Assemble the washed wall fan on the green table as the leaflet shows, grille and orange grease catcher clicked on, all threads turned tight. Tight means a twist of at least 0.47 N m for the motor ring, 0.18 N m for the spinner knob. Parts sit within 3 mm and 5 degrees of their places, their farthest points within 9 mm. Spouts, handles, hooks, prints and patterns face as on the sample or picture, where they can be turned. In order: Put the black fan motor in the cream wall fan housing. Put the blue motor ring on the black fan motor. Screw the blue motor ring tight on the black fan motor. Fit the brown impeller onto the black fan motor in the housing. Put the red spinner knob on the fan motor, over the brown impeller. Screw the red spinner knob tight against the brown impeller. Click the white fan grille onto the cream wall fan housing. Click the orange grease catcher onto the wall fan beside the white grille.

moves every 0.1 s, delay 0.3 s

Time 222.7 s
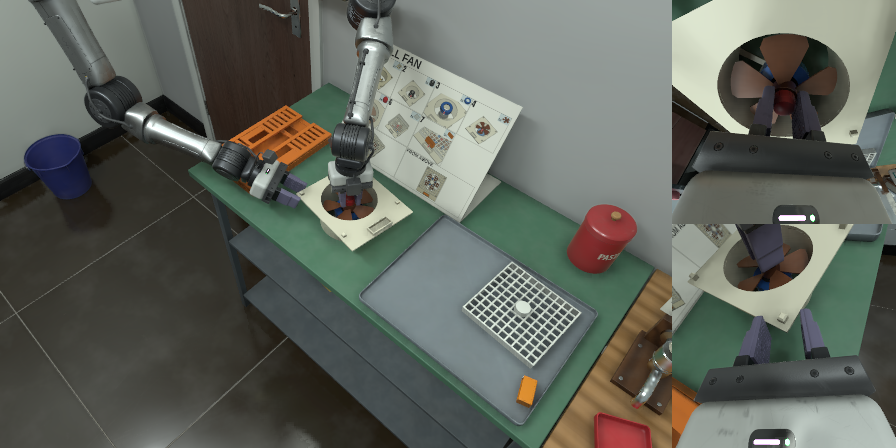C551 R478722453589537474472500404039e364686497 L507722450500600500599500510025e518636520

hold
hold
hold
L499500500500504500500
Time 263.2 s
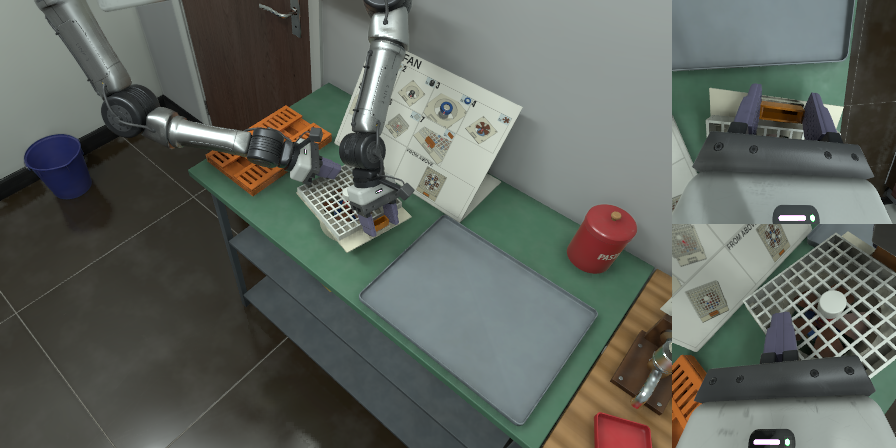C551 R500712463589546505506500400000e380681482 L525715423526588460417499444051e524622503

L498519503
L498520503
L498523504
R495506502 L497525504
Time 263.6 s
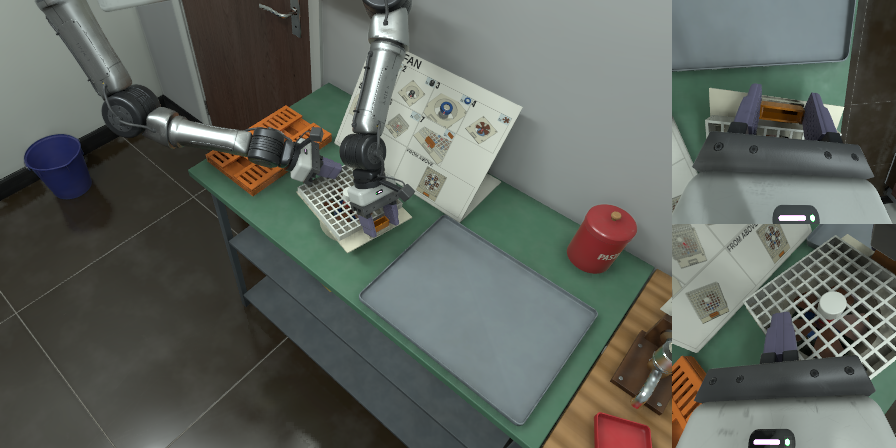C551 R500711463589546505506500400000e380681482 L525715422526588461417500444051e524623503

R496502502500500500500 L497502503499500500500
R496503503
hold
L499503500
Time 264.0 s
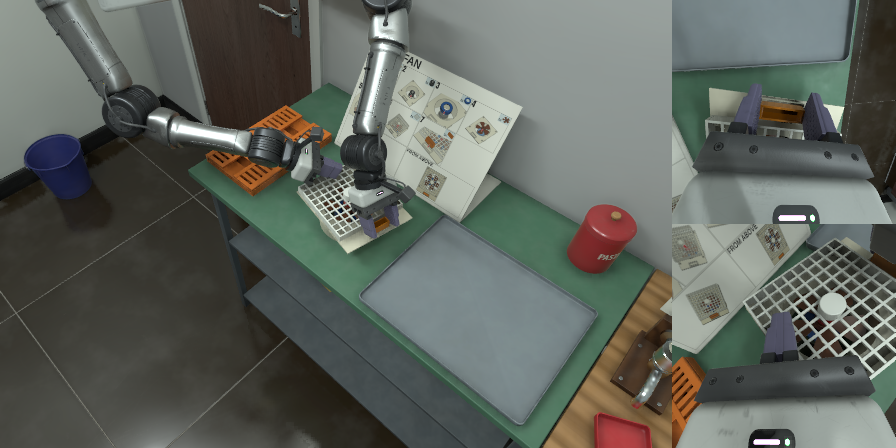C551 R501711463589546505506499400000e380681482 L525715422525589462417500444051e524623503

hold
hold
L499500501500500500500
hold
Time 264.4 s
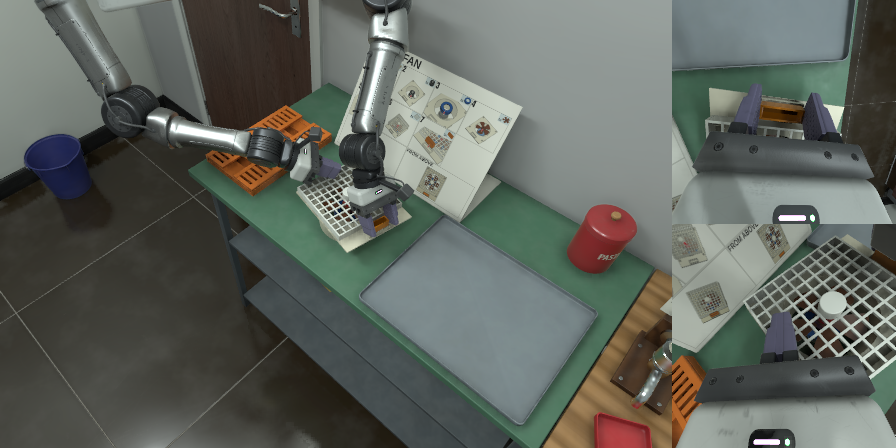C551 R500711463589546505506499400000e380681482 L525715423526588461417500444051e524623503

L500501500
hold
L500501500501500501510
hold
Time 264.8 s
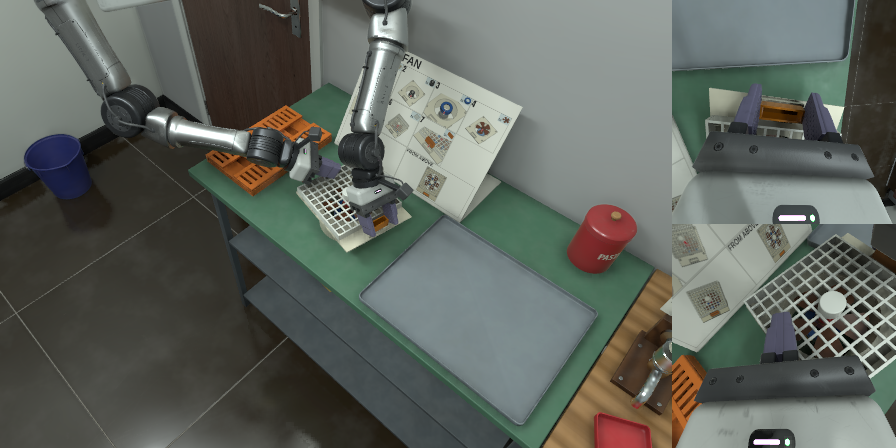C551 R500711463589546505506500400000e380681482 L524715423527588460417500444051e524623503

hold
hold
R499498500 L500498500500500500505
R497490500 L500489500499500501500
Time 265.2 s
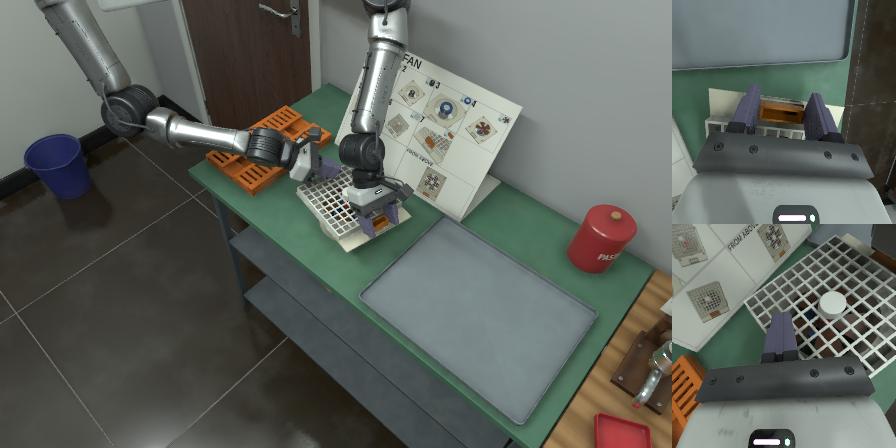C551 R500711463589546505506500400000e380681482 L524715423526588461417500444059e524623503

R494482499500500500510 L500478501499500501507
R486476499500500500508 L501467501
R476475498500500500516 L501460500500500500505
R465480497 L500458500
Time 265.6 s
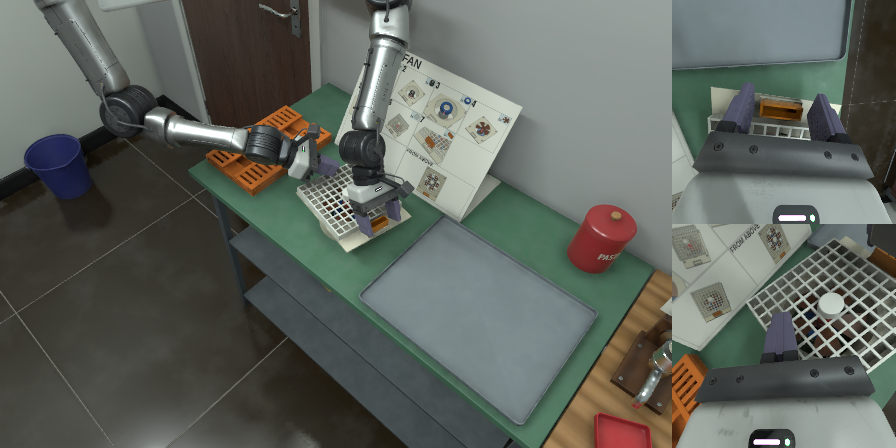C551 R499708463589546505506500400000e379681482 L524712423525588460417498444071e525622504

R459483497500500500521 L500460501
R456485498 L500468500
R457485498500500500528 L500479500
R460486497 L500491500
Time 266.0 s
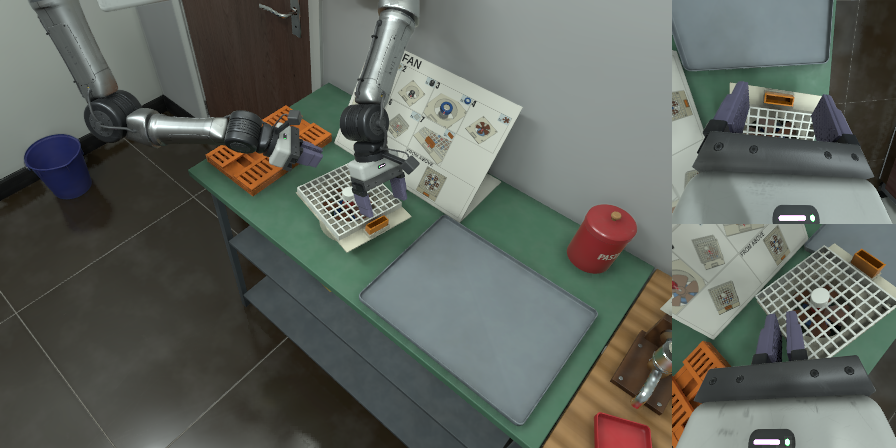C551 R487699462589546505506499400007e369685482 L525695423526588460417498444078e530611508

R465487498500499500514 L500497500
R473491498
R483495499
R493498500
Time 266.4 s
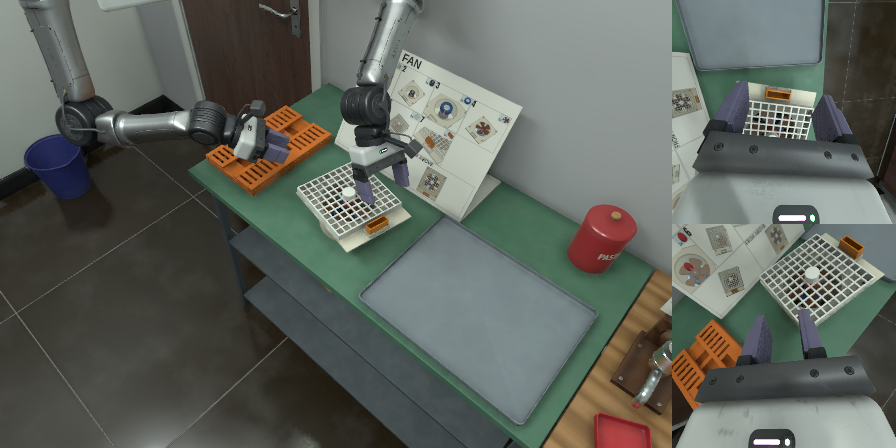C551 R469692461589546505506499400039e352687481 L525687423525588460417498444078e532606510

hold
R500500500
hold
R500500500
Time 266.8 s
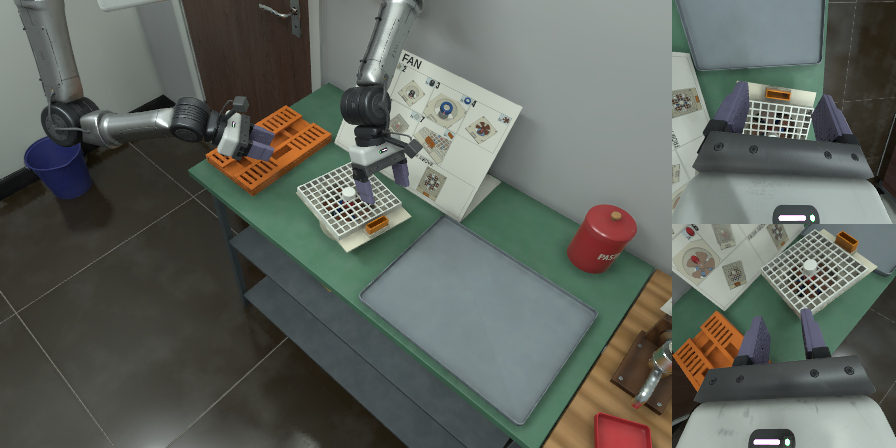C551 R462690461589546505506499400040e345687480 L525687423525588460417498444078e532606510

hold
hold
hold
hold
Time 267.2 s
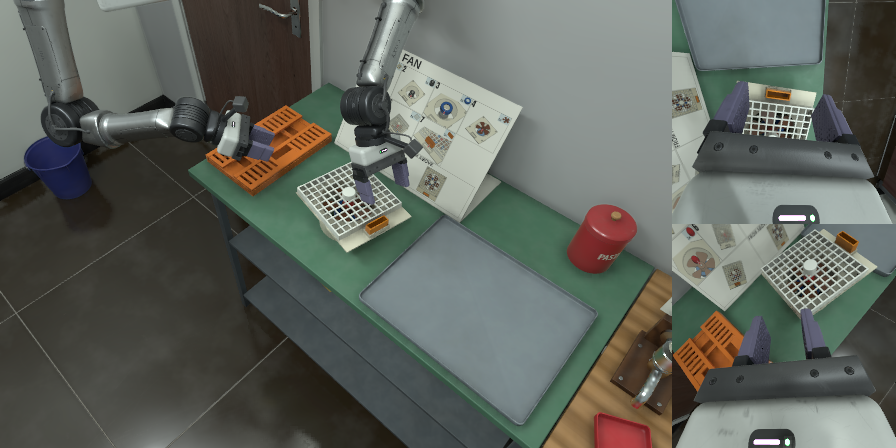C551 R462690461589546505506499400040e344687480 L525687423525588460417498444078e532606510

hold
hold
hold
hold
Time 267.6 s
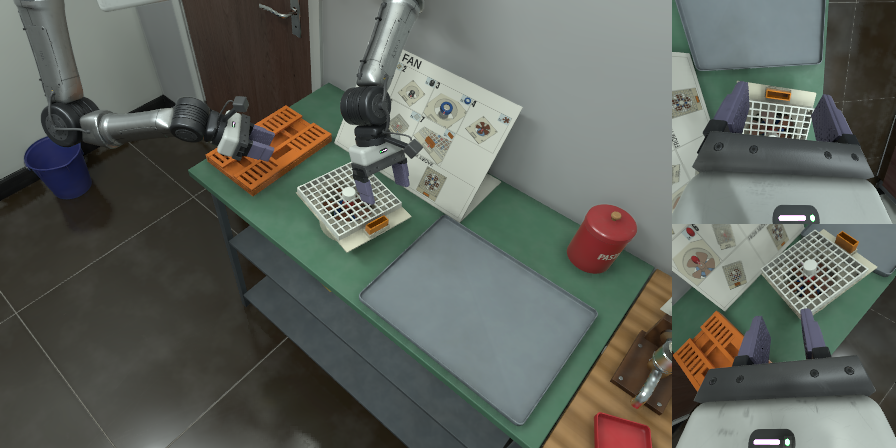C551 R462690461589546505506499400040e345687480 L525687423525588460417498444078e532606510

done
